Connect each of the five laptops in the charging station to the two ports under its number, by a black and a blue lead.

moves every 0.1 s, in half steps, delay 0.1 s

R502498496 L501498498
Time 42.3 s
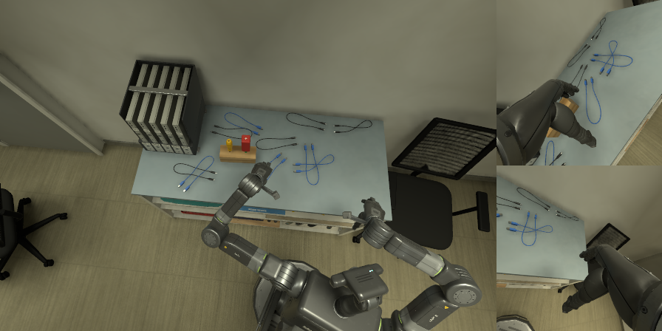C569 R612767299500600500548500588096t515488623i521606624m504606625r487607622l472604602e667732236 L518789342500600500452500412096t515512623i521394624m504394625r487393622l472396602e466795283

R500490496 L500490496
R499474493503500499500e496492507 L499472493503500499500e499482497
R496452491e494480508 L498452492e497460494
R496438491e493468505 L499436493e495440488
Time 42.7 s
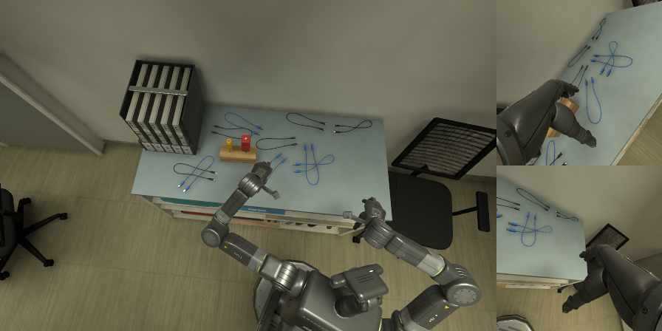C569 R611762298500600501548499588096t515488623i521606624m504606625r487607622l472604602e667731236 L518785341500600501452501412096t515512623i521394624m504394625r487393622l472396602e466791282

R499440493e490462502 L500440496e491430486
R503446499e491462500 L501444498e491430484
R504454502e492462498 L502452501e491432484
R504462505e494466499 L504458502e492438485
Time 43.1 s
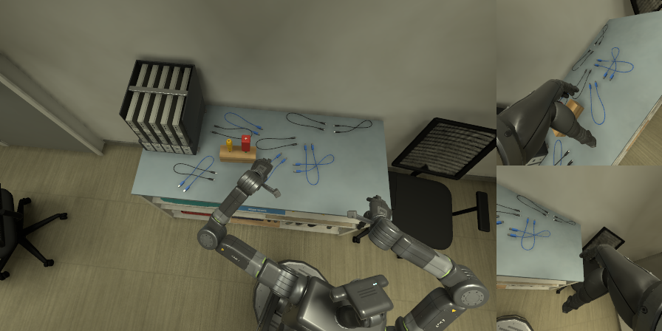C569 R611751298500600501548499588096t515488623i521606624m504606625r487607622l472604602e665723236 L518774341500600501452501412096t515512623i521394624m504394625r487393622l472396602e464777279

R505474503499500502500e497470501 L504472502499500502500e493452487
R505488503e500486504 L504488502e498476495
Re499498506
hold
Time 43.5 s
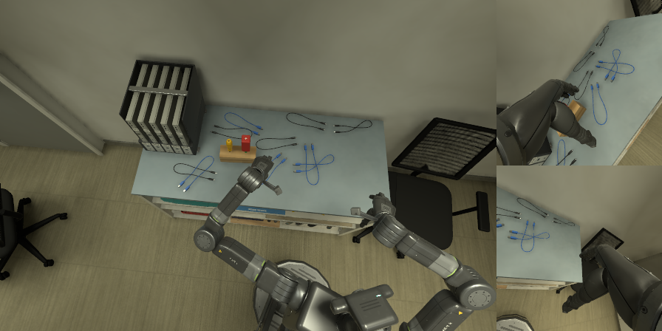C569 R612749299500600500548500588096t515488623i521606624m504606625r487607622l472604602e666720236 L518771342499600500452500412096t515512623i521394624m504394625r487393622l472396602e463770278

R501496498500500500500
hold
hold
L510504494497500496500
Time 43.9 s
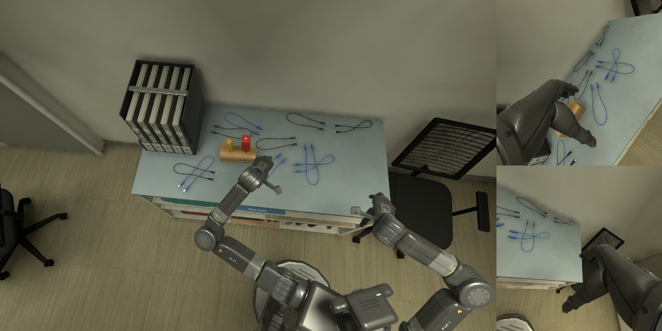C569 R612748299500600500548500588096t515488623i521606624m504606625r487607622l472604602e666720236 L518771342500600500452500412096t515512623i521394624m504394625r487393622l472396602e463771278

L525518491497502494500
L547538484493504487500
L568556479489504483500
L581572475486506479500
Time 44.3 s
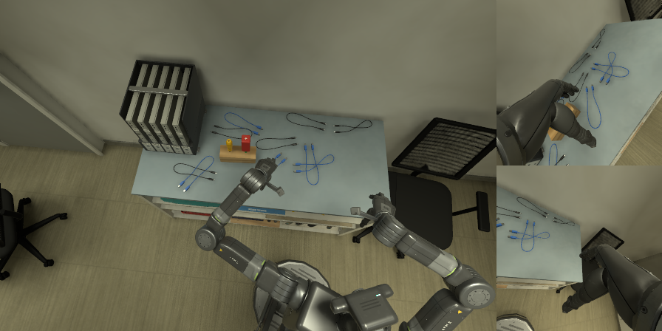C569 R612748299500600500548500588096t515488623i521606624m504606625r487607622l472604602e666720236 L526778340507600496450500413096t515512623i521394624m504394625r487393622l472396602e464776279

L589578473485506476500
L592580472486506475500
L594578473485506474500
L591578474485506476500
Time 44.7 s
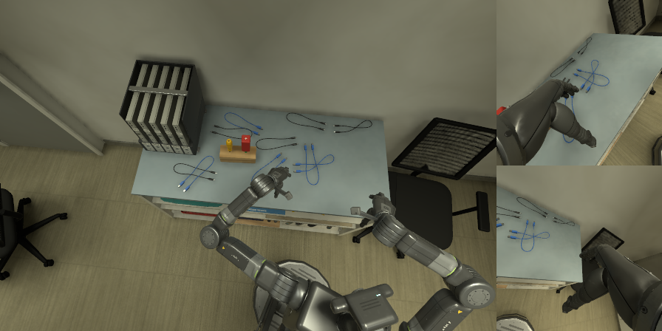C569 R612748299500600500548500588096t515488623i521606624m504606625r487607622l472604602e666720236 L546795334524596484446499416096t515512623i521394624m504394625r487393622l472396602e467788280

L588576472485506476500
L574564476488506480500
L555546482492504485500
L533524488496502491500
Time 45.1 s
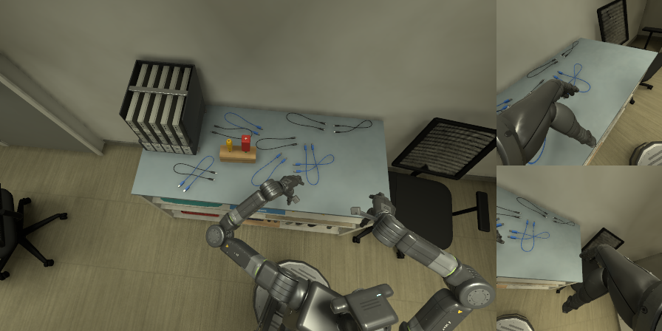C569 R612748299500600500548500588096t515488623i521606624m504606625r487607622l472604602e666720236 L558806330533591477443499418096t515512623i521394624m504394625r487393622l472396602e472798281

L517512493
hold
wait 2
L499496497
hold
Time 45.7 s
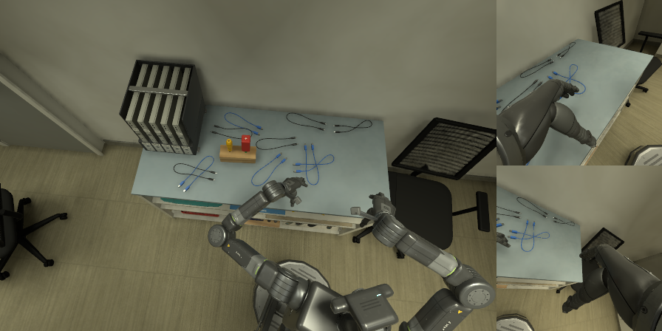C569 R612748299500600500548500588096t515488623i521606624m504606625r487607622l472604602e666720236 L560808329535591476443500418096t515512623i521394624m504394625r487393622l472396602e472800281

hold
R497502496499500502500
R494506494496500507500
R486510492495498513500e503506504
R481514492491498520500e507510504
R474518489489498526500e509512505
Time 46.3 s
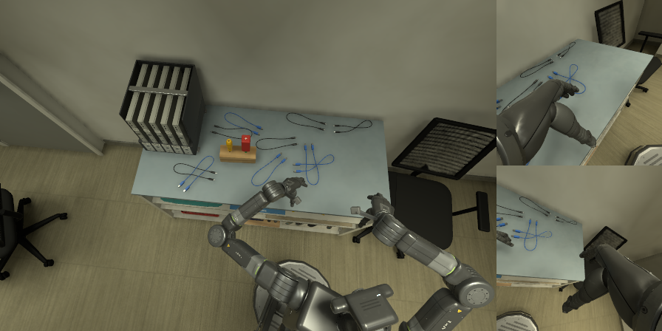C569 R610750298494600497547505588096t515488623i521606624m504606625r487607622l472604602e666721237 L560808329535591476443500418096t515512623i521394624m504394625r487393622l472396602e472800281

R467520485485498533500e512518507
R460520481484498539500e514522508
R455518478481500544500e518528509
R450514475477500551500e518532512
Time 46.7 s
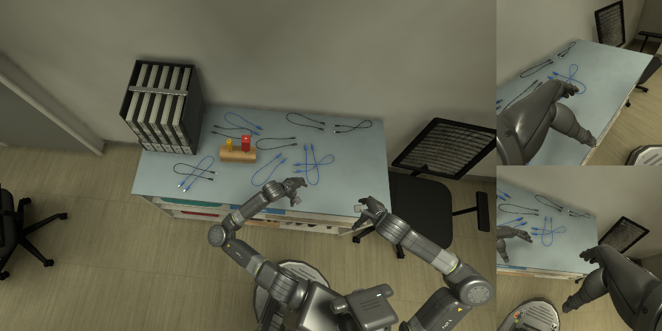C569 R601754295469594486542527587096t515488623i521606624m504606625r487607622l472604602e669725238 L560808329535591476443500418096t515512623i521394624m504394625r487393622l472396602e472800281

R445506471473502556500e519532510
R444498468468504560500e523536508
R443486467465508565500e521540511
R444472468460510571500e527548510
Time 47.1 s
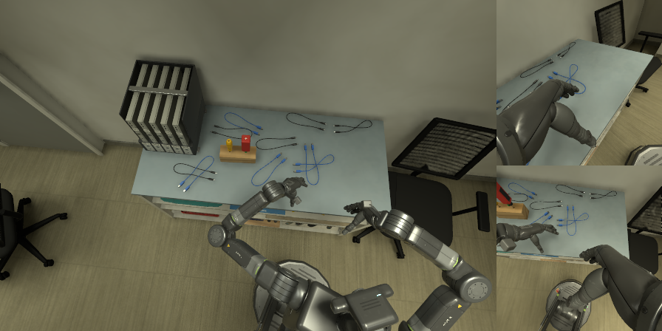C569 R588754289436571470528557577096t515488623i521606624m504606625r487607622l472604602e674732240 L560808329535591476443500418096t515512623i521394624m504394625r487393622l472396602e472800281

R447458467453512575500e527552510
R456444472448514576500e526552507
R468428479442518578500e527554505
R483416489434520581500e529556502
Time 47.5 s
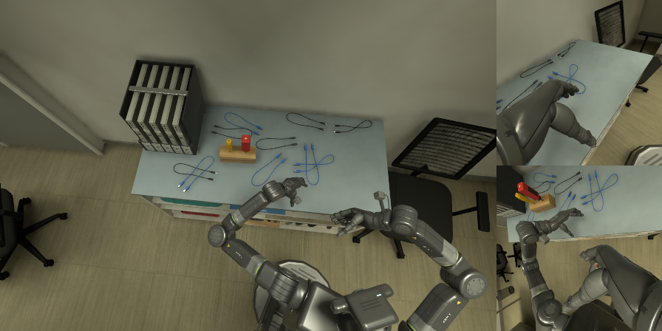C569 R578742284409519463497586551096t515488623i521606624m504606625r487607622l472604602e679742241 L560808329535591476443500418096t515512623i521394624m504394625r487393622l472396602e472800281

R501406503428520584500e529566502
R522398518421520585500e528568499
R543398534416518585500e527570496
R555404541420516577500e525554491
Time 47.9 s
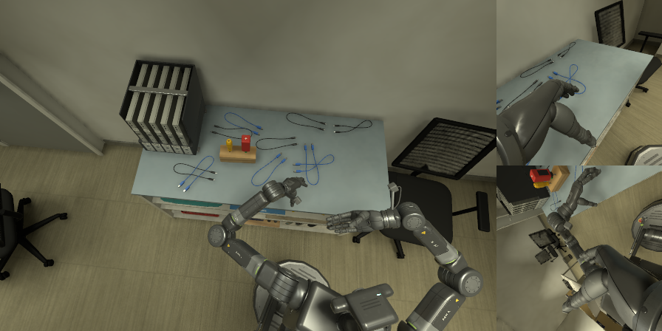C569 R580724286410461479458590514096t515488623i521606624m504606625r487607622l472604602e684754240 L560807329535591476443500418096t515512623i521394624m504394625r487393622l472396602e472800281

R547408532442512562500e519514485
R532410517460510549500e512474482
R523412512469512540500e510454478
R527422521469516536500e511456474
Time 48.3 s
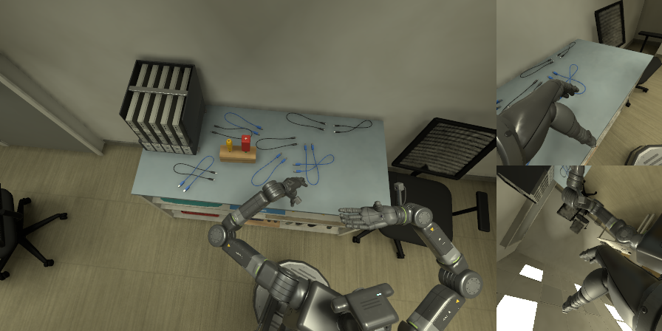C569 R588705294433426507426566489096t515488623i521606624m504606625r487607622l472604602e688752237 L560807329535591476443500418096t515512623i521394624m504394625r487393622l472396602e472800281

R533432531467520532500e509456475
R540442540465522531500e508454472
R543450543462524529500e507454470 Le499496497
R544462544459526526500e508458468
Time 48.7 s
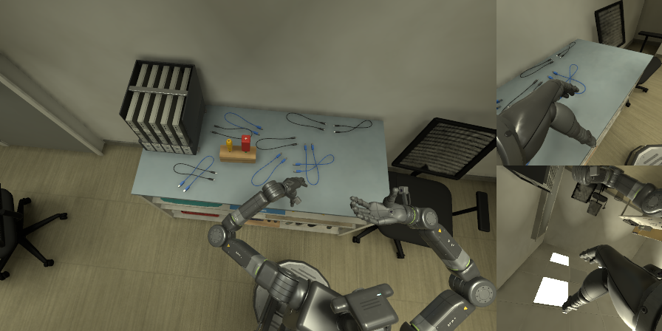C569 R597691303455418536411544488096t515488623i521606624m504606625r487607622l472604602e689743231 L560807330535591476443500418096t515512623i521394624m504394625r487393622l472396602e472799280

R548478546456528522500e508462468
R550490547456528519500e505462469
R552500543455526517500e505460464
R550512538453524516500e504460463
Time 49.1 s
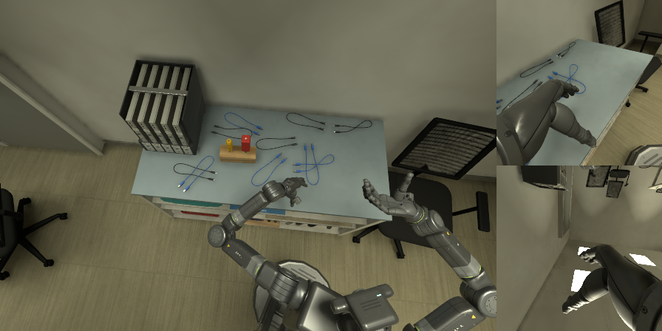C569 R607690314474428565404529494096t515488623i521606624m504606625r487607622l472604602e691736225 L560808329535591476443500418096t515512623i521394624m504394625r487393622l472396602e472800281

R549520531452524513500e504462463
R549530526451522510500e503466465
R547536518450520509500e503468465
R544542512451518508500e501470464
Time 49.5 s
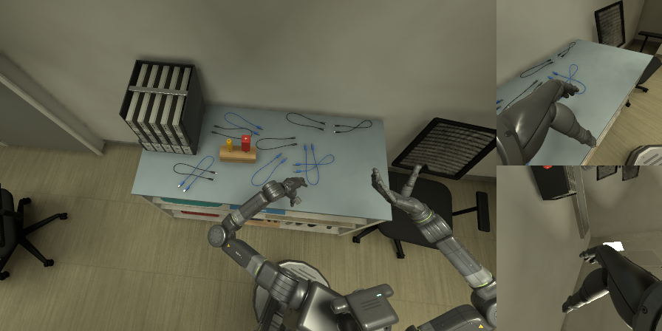C569 R616696321490451587402521501096t515488623i521606624m504606625r487607622l472604602e692729218 L560807329535591476443500418096t515512623i521394624m504394625r487393622l472396602e472800281

R538544502453514507500e500472466
R534544496455512508500e500474466
R529546488455508508500e501478469
R526548482455506508500e501480469
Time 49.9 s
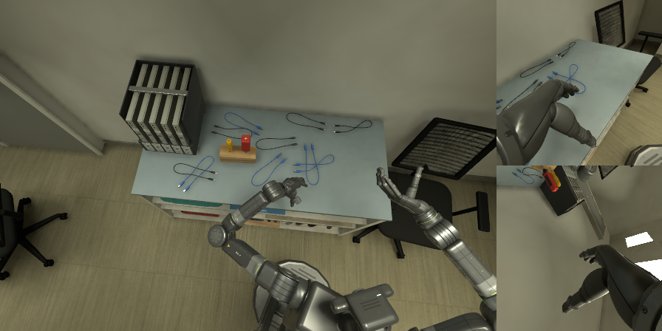C569 R623705321499476597402517503096t515488623i521606624m504606625r487607622l472604602e692725211 L560807329535591476443500418096t515512623i521394624m504394625r487393622l472396602e472800281

R521546477457502509500e502484471
R515542472460500511500e501486473
R512538470463500510500e502488476
R509536466466498509500e502490476
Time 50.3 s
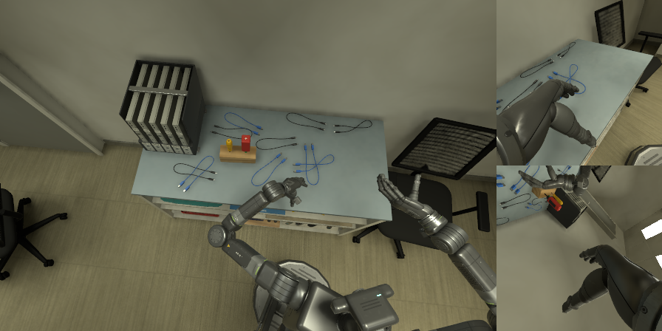C569 R626715318501503600401512500096t515488623i521606624m504606625r487607622l472604602e692722206 L560808329535591476443500418096t515512623i521394624m504394625r487393622l472396602e472800281

R504530466468498508500e501490478
R502526467473496508500e501492480
R499520468476496507500e500492482 L501496498
R500518470478496507500e501494485
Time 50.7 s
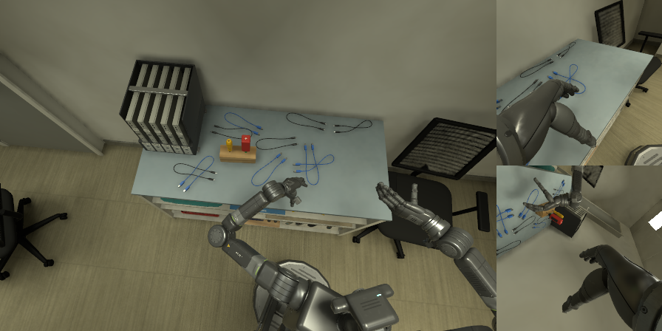C569 R627722311498525597400506496096t515488623i521606624m504606625r487607622l472604602e693720202 L560807329535591476443500418096t515512623i521394624m504394625r487393622l472396602e472800281

R499514472483496507500e500496487
R499508477486496506500e498494490
R499506481488496505500e500496491
R499502486491498504500e500498496
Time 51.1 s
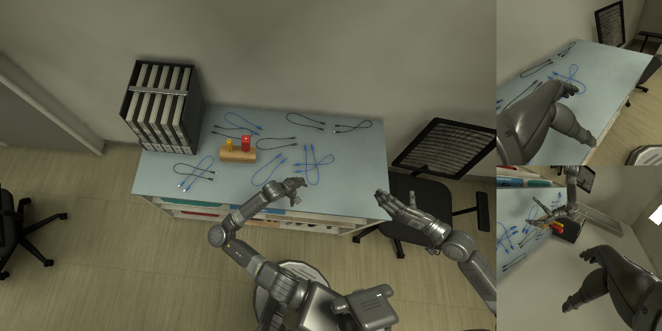C569 R626725307494534594400502493096t515488623i521606624m504606625r487607622l472604602e693719200 L560807329535591476443500418096t515512623i521394624m504394625r487393622l472396602e472800281

R501502489e500500496
Re501500498
R503498495500498500500
hold
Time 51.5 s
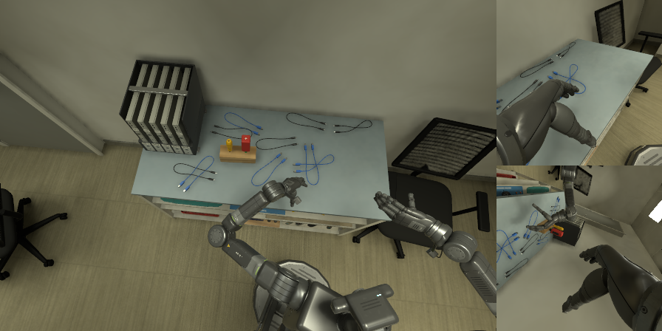C569 R626726306493537593400500492096t515488623i521606624m504606625r487607622l472604602e693719199 L560807330535591476443500418096t515512623i521394624m504394625r487393622l472396602e472800281

R502500496
hold
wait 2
R501496494
hold
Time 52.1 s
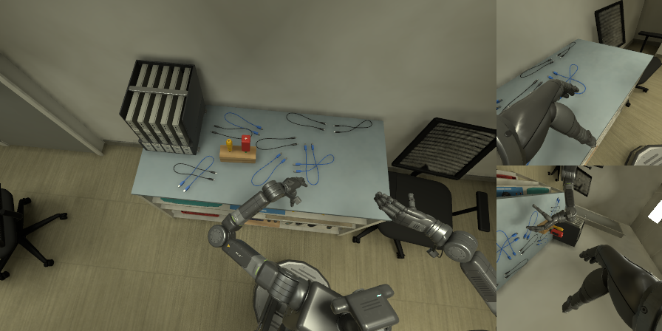C569 R626726306493537593400500492096t515488623i521606624m504606625r487607622l472604602e693720199 L560808329535591476443500418096t515512623i521394624m504394625r487393622l472396602e472800281

hold
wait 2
Lm500503500
Li498500500m500520498r500513502l500503502
Li496500500m500547483r501546492l502524507
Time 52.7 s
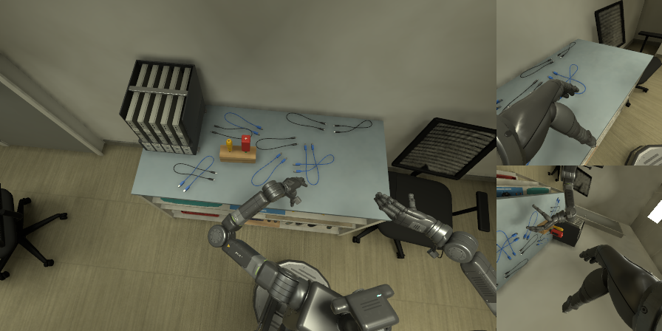C569 R626726305493537593400500492096t515488623i521606624m504606625r487607622l472604602e693720199 L560807329535591476443500418096t515512623i521394624m504396625r487393622l472396602e472800281

Li495500500m502556459r502561468l506556494
Lm502540454r502550450l507561465
Li498500500m502516467r501521456l504539454
Lr501505475l502510464
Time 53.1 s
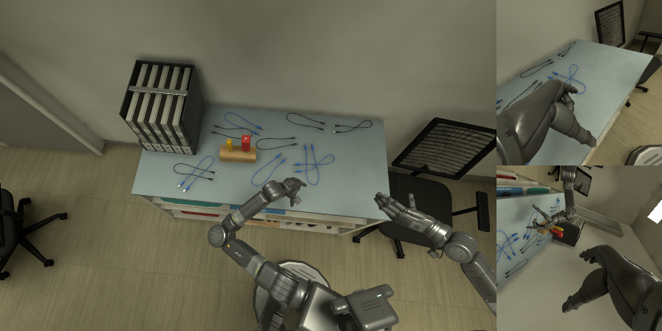C569 R626726305493537593400500492096t515488623i521606624m504606625r487607622l472604602e693720199 L560807329535591476443500418072t515512623i516396624m506455583r490459583l478459585e472800281

Lm500501495l500500488
Lr501500496l501500498
Rm500497500 Lm500500499r500500498l501500498
Ri498500500m500480498r500487501l500497502 Ll500499497
